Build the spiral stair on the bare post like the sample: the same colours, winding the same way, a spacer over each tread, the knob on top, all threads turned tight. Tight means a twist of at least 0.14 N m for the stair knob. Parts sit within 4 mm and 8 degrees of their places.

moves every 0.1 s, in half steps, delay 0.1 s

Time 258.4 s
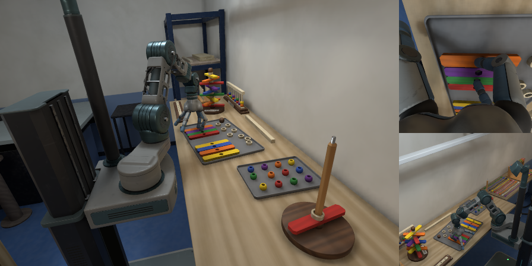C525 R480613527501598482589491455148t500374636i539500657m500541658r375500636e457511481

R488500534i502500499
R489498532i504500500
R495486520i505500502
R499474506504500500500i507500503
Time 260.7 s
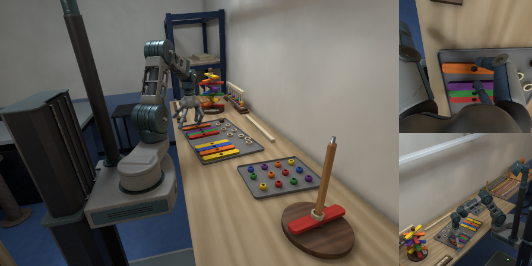C525 R477610539500600500588500452148t500374636i541500658m500541658r375500636e456510480

R499526497
R500520500
R500512500
hold
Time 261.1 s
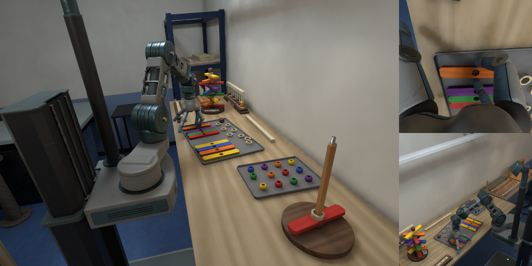C525 R477615539500600500587500450148t500374636i541500658m500541658r375500636e456512482

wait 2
Ri496500501m500496501
hold
Ri496500501m500496501
Ri496500501m500496501
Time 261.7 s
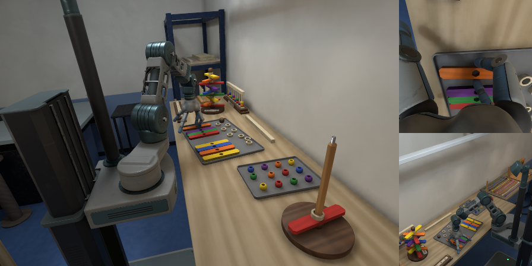C525 R477615539500600500587500450146t500374636i539500658m500538658r375500636e456512482

Ri496500501m500496501
Ri496500501m500496501
Ri496500501m500496501
Ri496500501m500496501
Ri496500501m500496501
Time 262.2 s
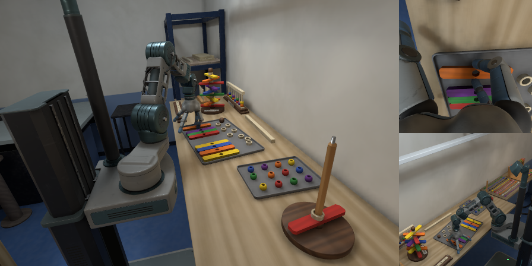C525 R477615539500600500587500450140t500374636i533500660m500533660r375500636e456512482

Ri496500501m500496501
Ri496500501m500496501
Rm500496501
Ri495500501
Rm500495500
R500500500
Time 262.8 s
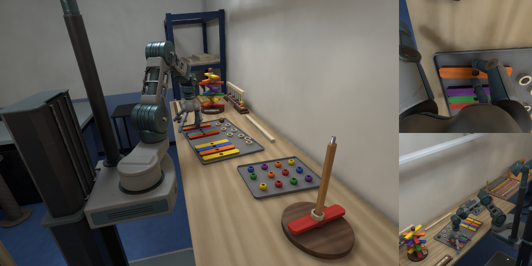C525 R477615539500600500587500450140t500374636i532500663m500532663r375500636e456512482

Ri490500498m500491498
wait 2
Ri491500498
R499496497
R499488497
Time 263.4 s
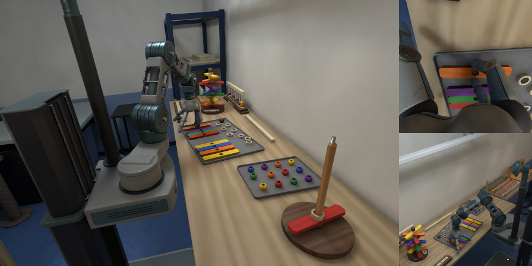C525 R477615539500600500587500450139t500374636i531500664m500532663r375500636e456512482

R500482500
R500482500
R500486500
hold
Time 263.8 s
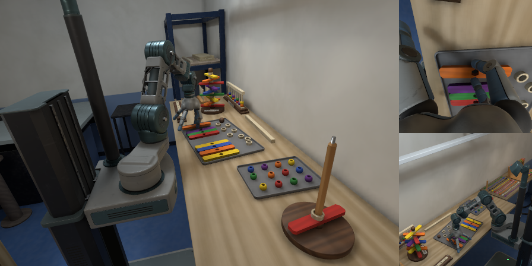C525 R477612539500600500587500450139t500374636i531500664m500532663r375500636e456511480

hold
hold
hold
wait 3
R502482496500502500500
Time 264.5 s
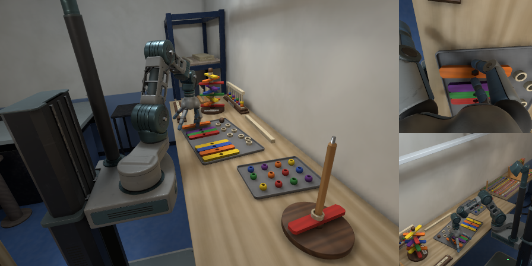C525 R477611539500600500587500450139t500374636i531500664m500532663r375500636e456510480

R505466489500504500500
R514456467500512500500
R524454440500520500500
R534456419500526500500
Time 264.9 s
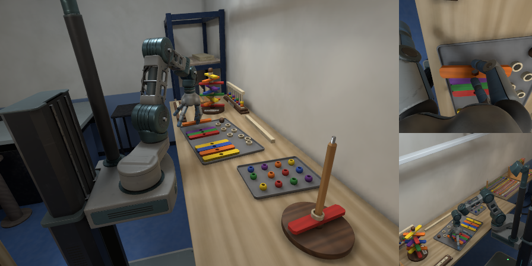C525 R478604535500600500584500445139t500374636i531500664m500532663r375500636e455508476

R538460410500530500500
R540464406498532499500
R538464405497532501500e481484433
R539462403497532501500
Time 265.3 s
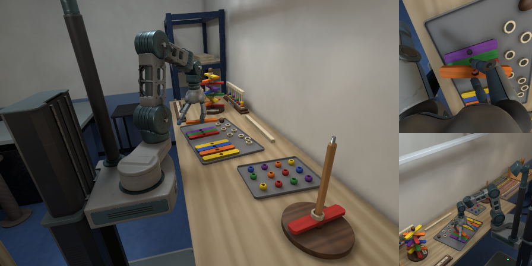C525 R486596516500600501570500429139t500374636i531500664m500532663r375500636e454502460

R539462403497530501500
R543464405498530499500
R543464405498532499500
R541464404497532501500
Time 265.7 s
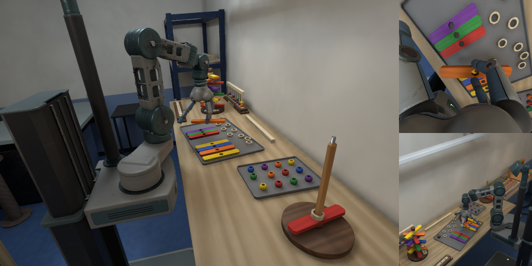C525 R495588496500600501553500415139t500374636i531500664m500532663r375500636e449500447

R541464404497532501500
R544464403500532500500
R544462403500532500500
R544462403497532501500
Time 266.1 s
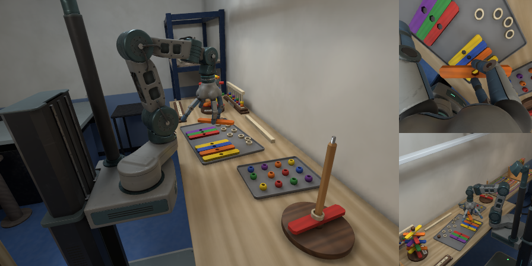C525 R503581477500600501532501405139t500374636i531500664m500532663r375500636e444501438

R545462406497532501500
R545464406497530501500
R544464403498530499500
R544462402498532499500
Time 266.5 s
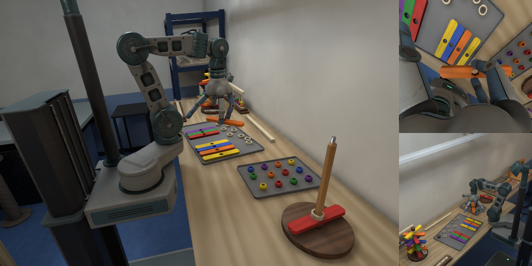C525 R512573457500600500510500400139t500374636i531500664m500532663r375500636e443503435

R546462402497532501500
R546464402499532502500
R545464404500532500500
R545464404498532499500
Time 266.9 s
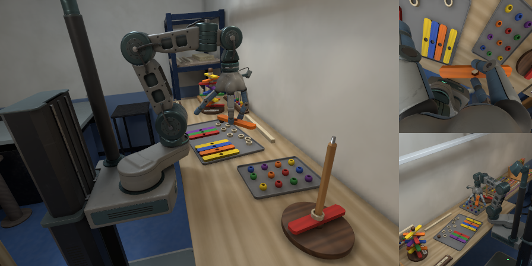C525 R521565436500600500486500401139t500374636i531500664m500532663r375500636e448503435

R545464404498532499500
R545464404500530500500
R546466402500530500500e561494460
R546468402500532500500e563494455
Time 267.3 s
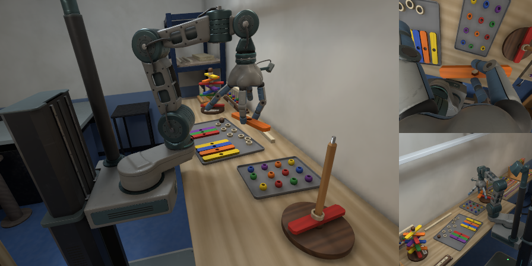C525 R530557416500600500464500407139t500374636i531500664m500532663r375500636e459502432

R547468401500532500500
R545464400498532499500
R545464400498530499500
R545464400498530499500
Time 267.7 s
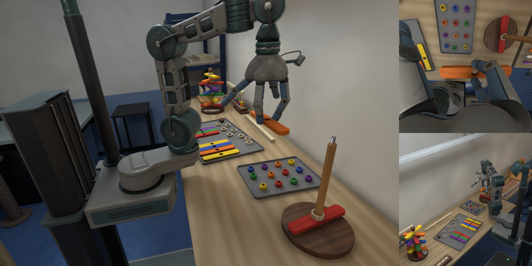C525 R540550396500600500444500417139t500374636i531500664m500532663r375500636e473500423

R545466400500532500500
R545470400500532500500
R546478398498532499500
R543490405498528499500
